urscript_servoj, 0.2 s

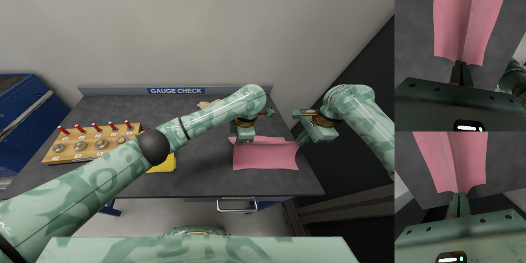R joints 35 57 -20 104 114 -135 -15, 441 -408 906, 0 0 -100, 100 -1 0, 3. L joints 67 -19 -64 64 91 -123 22, 442 -168 908, 1 -11 -99, -100 2 -1, 3. Torso joints 315. Base. Head 0 52. Camera 150 0 1343, 62 0 -79, 0 -100 0
servoj([0.6024, 0.9988, -0.3514, 1.8237, 1.9836, -2.3486, -0.2631]) # right
rq_move(249) # right
servoj([1.1776, -0.3342, -1.1156, 1.1125, 1.5885, -2.1440, 0.3767]) # left
rq_move(248) # left
set_torso([0.315])
set_base([0.000, 0.000, 0.0000])
set_head([-0.0010, 0.9060])

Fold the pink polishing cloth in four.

servoj([0.7099, 1.0081, -0.4256, 1.8324, 2.0746, -2.4092, -0.2043]) # right
rq_move(243) # right
servoj([1.2088, -0.2986, -1.1067, 1.1926, 1.6902, -2.2357, 0.5010]) # left
rq_move(242) # left
set_base([0.000, 0.000, 0.0003])
